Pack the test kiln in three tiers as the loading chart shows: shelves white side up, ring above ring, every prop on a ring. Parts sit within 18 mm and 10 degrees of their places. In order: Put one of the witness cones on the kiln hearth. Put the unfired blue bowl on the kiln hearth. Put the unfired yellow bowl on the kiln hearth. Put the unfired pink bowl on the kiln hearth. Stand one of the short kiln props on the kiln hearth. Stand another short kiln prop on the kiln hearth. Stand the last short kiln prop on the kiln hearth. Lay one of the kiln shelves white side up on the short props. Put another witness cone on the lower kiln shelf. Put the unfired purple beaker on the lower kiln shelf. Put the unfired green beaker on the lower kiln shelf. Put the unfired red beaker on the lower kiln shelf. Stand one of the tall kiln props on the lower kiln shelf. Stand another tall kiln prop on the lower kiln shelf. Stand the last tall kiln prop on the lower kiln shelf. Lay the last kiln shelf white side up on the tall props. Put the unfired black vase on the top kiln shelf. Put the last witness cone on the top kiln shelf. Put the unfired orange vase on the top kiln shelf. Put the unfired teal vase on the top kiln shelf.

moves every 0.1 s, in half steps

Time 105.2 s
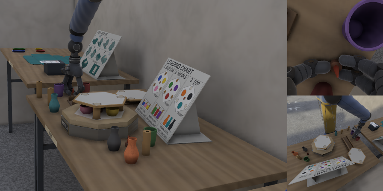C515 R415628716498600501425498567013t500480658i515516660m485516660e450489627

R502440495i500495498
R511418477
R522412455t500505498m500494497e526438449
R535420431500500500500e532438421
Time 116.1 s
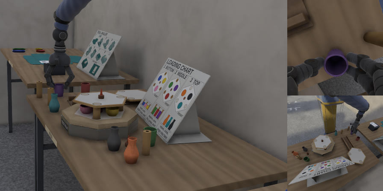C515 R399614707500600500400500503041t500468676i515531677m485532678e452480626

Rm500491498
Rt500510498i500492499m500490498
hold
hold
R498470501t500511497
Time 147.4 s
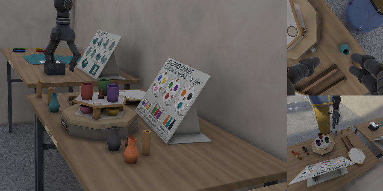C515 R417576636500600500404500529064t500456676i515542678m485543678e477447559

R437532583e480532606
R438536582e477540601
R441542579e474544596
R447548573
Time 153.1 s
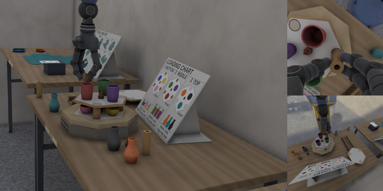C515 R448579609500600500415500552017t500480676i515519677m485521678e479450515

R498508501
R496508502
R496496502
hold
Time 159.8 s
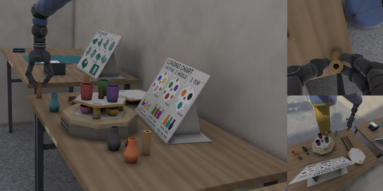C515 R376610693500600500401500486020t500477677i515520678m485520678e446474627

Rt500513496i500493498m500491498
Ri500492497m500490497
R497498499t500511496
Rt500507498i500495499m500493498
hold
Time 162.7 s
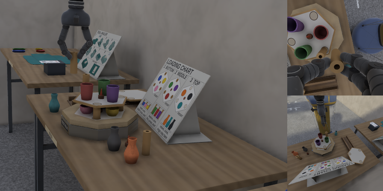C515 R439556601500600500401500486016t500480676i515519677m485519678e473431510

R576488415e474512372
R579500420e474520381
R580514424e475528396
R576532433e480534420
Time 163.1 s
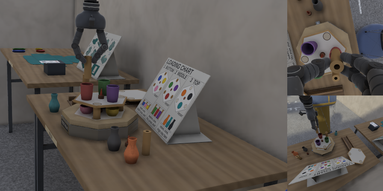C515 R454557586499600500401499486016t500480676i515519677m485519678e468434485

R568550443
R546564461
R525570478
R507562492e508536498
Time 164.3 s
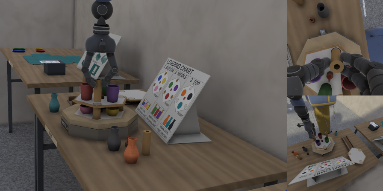C515 R466576576500600500401500486017t500480676i515520678m485519678e468447478

R496496504
hold
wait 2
R498498501
R498502501
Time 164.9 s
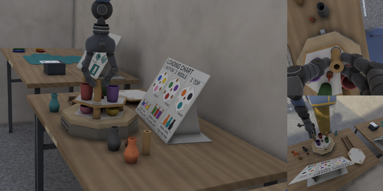C515 R465576577500600500401500486017t500480677i515520678m485519678e468447479

R497506499
R497506499
R497506499t500508497i500495498
R497506499t500509496i500494498m500492497
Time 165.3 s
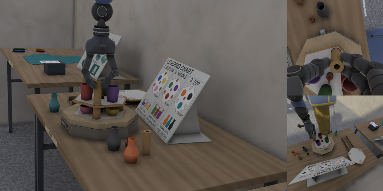C515 R466578576500600500401500486017t500480676i515520678m485519678e469448479

R497506499t500510496i500493498m500491497
R498506501t500511496m500490497
R498506501t500510496
R496496502
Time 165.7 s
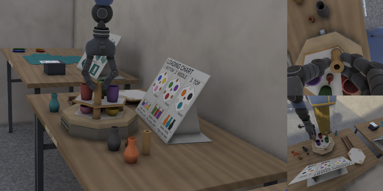C515 R466579576500600500401500486016t500480676i515519677m485519678e469448479

hold
hold
hold
hold
hold
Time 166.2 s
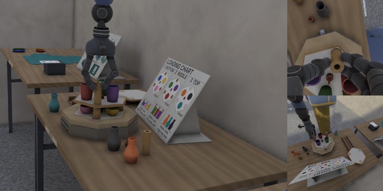C515 R466579576500600500401500486016t500480676i515520678m485519678e469448479

Rt500505498i500496499m500495498
R497496499502500499500t500499500i500499500m500499500
Rt500499500i500502500m500502500
Rt500498500i500503500m500503500
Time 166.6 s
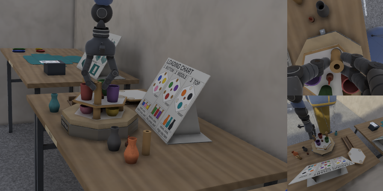C515 R466579576500600501401500486020t500478676i515521678m485521679e468449478

Rt500497500i500504500m500504500
Rt500492500i500508500m500509500
Rt500484500i500516500m500516499
Rt500481500i500518500m500518499
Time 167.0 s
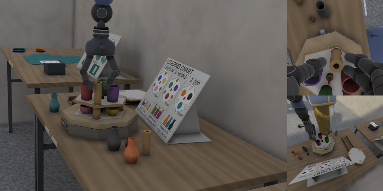C515 R466579576500600500401500486043t500467676i515532678m485532678e468449478

Rm500513500
Rm500507500
hold
R496492502
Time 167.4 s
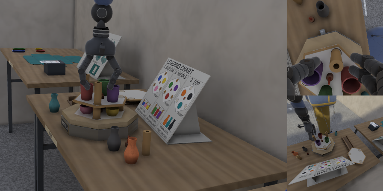C515 R466579576500600500401500486063t500456676i515542678m485542678e468449478

R496470502
R498444501
R506430495498502501500
R517432485498506501500e480468474
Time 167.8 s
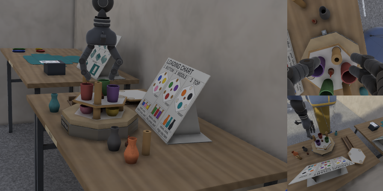C515 R467568575500600500401500487063t500456676i515542678m485542678e466444475

R538454465500512500500e473482455
R558478446500520500500
R570502434500526500500
R575516431499532498500
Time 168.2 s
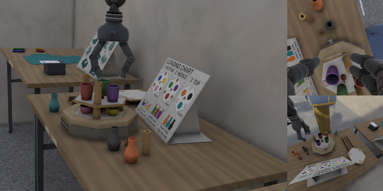C515 R479565564500600501400500502063t500456676i515542678m485542678e461444464

R576528433497534499500e481524458
R573536436497536499500
R572542439499538498500
R570550438499538498500
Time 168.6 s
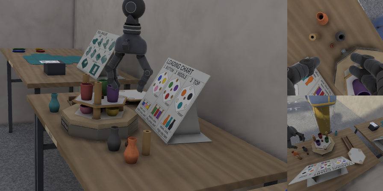C515 R496573550499600500404499529063t500456676i515542678m485542678e457449457

R566554440499534498500e495530485
R563562444499532498500
R554568452498528496500
R542570463498522496500
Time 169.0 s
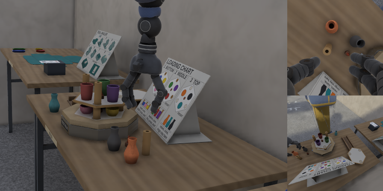C515 R507585540499600500412499547063t500456676i515542678m485542678e457456455

R526566480501512497500e506550499
R511558490501506497500e505550502
R500536496e504534503
hold
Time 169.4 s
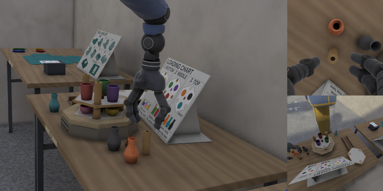C515 R511598536499600500415499553063t500456676i515542678m485542678e458464455

R497494504
hold
hold
hold
R504518498t500508500i500492500m500492500
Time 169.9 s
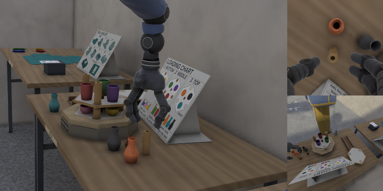C515 R511598537500600500415500553063t500456676i515542678m485542678e458464455

R510538497t500512500i500488500m500488500
R508546498t500512500i500488500m500488500e510532511
R504542500t500512500i500488500m500488500e504544504
R499530498t500512500i500488500m500488500
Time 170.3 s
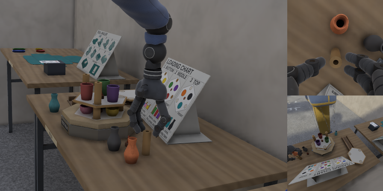C515 R514607537500600500415500552037t500470676i515529678m485529678e459469457

R496520497t500512500i500488500m500488500
R498502501t500502499i500498499m500498499
Rt500506498i500495498m500495498
R496500502t500509497i500493498m500493498
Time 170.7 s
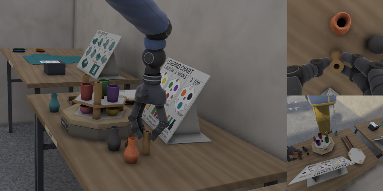C515 R514610536500600500415500552021t500478676i515521678m485521678e459472457

Rt500511497i500491498m500491498
hold
Rt500510497
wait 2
R497470504500502500500
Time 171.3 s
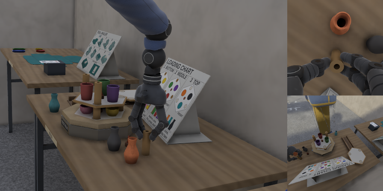C515 R513610536500600500415500553017t500480676i515520678m485520678e459472457

R496438509500504500500
R493414530499512498500
R489408557498518501500e514470524
R484414580498524501500e524468539
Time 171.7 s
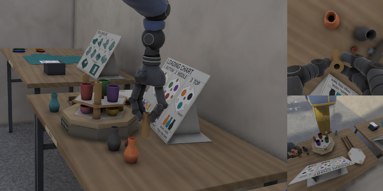C515 R512593544500600500420500561017t500480676i515520678m485520678e459467457

R480424593498528501500e529470548
R475432598500532500500e531476558
R471438598500534500500e531482563
R470440600500536500500e531466567
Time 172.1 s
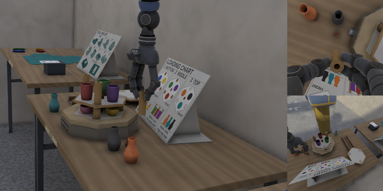C515 R508581561501600500435501576017t500480676i515520678m485520678e465461468

R465444600501536502500e531456574
R464446601501534502500e528456573
R458450599500532500500e524448580
R454454599500528500500e523454580
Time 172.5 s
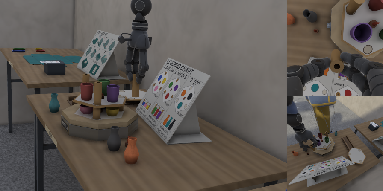C515 R499569585501600500458501591017t500480676i515520678m485520678e471450484

R451460599501524502500e521472577
R444474593501518502500e520488575
R444492584500512500500e519500569
R452520565e517516556
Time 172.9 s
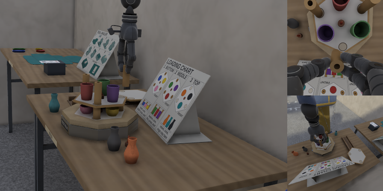C515 R488566603501600499469501595017t500480676i515520678m485520678e475445500

R464544540t500509497i500491497m500491497e514530538
R480552519e511538521
R491544504e506530508
R496524500
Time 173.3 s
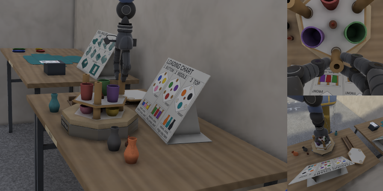C515 R485576607500600499469501595017t500480676i515520678m485519678e478451507

hold
R496496502
hold
hold
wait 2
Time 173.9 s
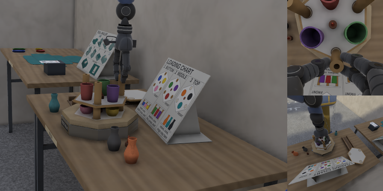C515 R485577607500600500469500595017t500480676i515520678m485519678e478451507

R497496499
hold
hold
R498498501
hold
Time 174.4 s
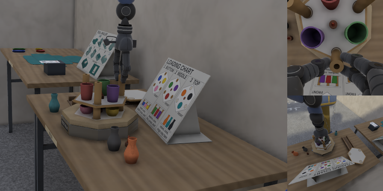C515 R485577607500600500469500595017t500480676i515520678m485519678e478451506

hold
R496502502
R496506502
R496508502
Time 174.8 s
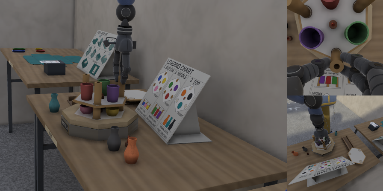C515 R485578607500600500469500595017t500480676i515520678m485519678e478452507

R499506503
R498504501
R498504501
R498496501
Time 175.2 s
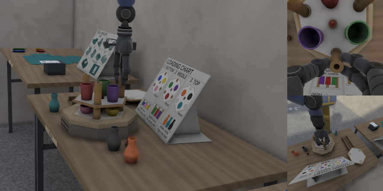C515 R485579607500600500469500595017t500480676i515519677m485519677e478453507

hold
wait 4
Rt500506498i500495498m500495498
Rt500501500i500499500m500499500
Rt500499500i500501500m500501500
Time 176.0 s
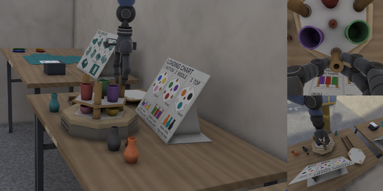C515 R485579607500600500469500595018t500479677i515520678m485520678e478453507

Rt500498500i500502500m500502500
Rt500497500i500504500m500504500
Rt500493500i500507500m500507500
Rt500485500i500515500m500515500
Rt500481500i500518500m500518500
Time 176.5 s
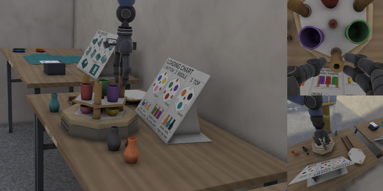C515 R485579607500600500469500595035t500471677i515528678m485528678e478453507

hold
Rm500508500
hold
R496492502t500497500i500504500m500504500
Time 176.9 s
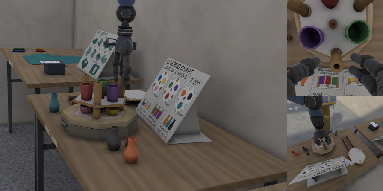C515 R485579607500600500469500595063t500456677i515542678m485542678e478453507

R496470502t500489500i500512500m500512500
R497444504t500481500i500520500m500520500
R498428514t500476500i500525500m500525500
R498430532t500473500i500526500m500527500e495442530
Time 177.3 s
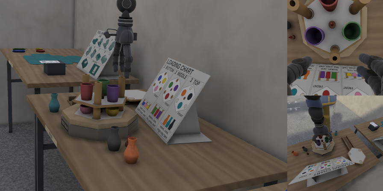C515 R486568609501600500469500595107t500434677i515564678m485564678e477449506

R503446563t500473499i500524500m500524500e498438568
R508466592t500478499i500520500m500520500e504458592
R510492605499498503500t500490501m500512500e509494603
R509506607501496502500i500507500m500507500e509510603
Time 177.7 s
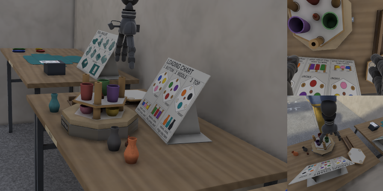C515 R487563625500600499468500595152t500410677i515588678m485588678e478439524

R508518606t500498500e507522604
R508522606501496497500i500501500e503524608
R508528606501496497500e499528606
R510528605501496497500e496530603
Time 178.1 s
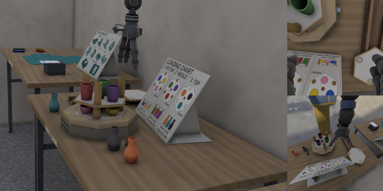C515 R490568650499600499465500594152t500408677i515590678m485591678e478443546

R509532603502496499500e492536605
R509534603502496499500e488536605
R511536602501496497500
R511538602501496497500
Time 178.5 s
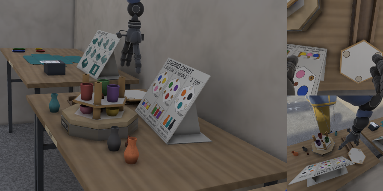C515 R492576671499600499463501593152t500408677i515590678m485591678e475449569

R511540602
R510544600503498496500
R511548597503498496500
R510552591501498497500
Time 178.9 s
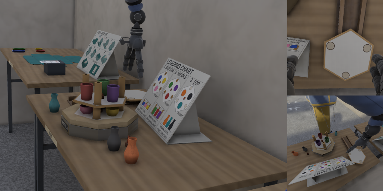C515 R495586692499600499461500592152t500408677i515590678m485591678e469459591

R509560580
R507566568
R505566540
R500560518
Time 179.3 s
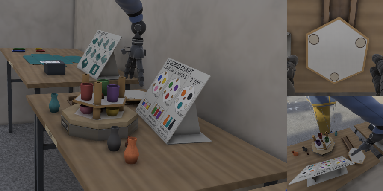C515 R496598704499600499461501592152t500408677i515590678m485591678e460472609

R501536502
R498512501
hold
hold
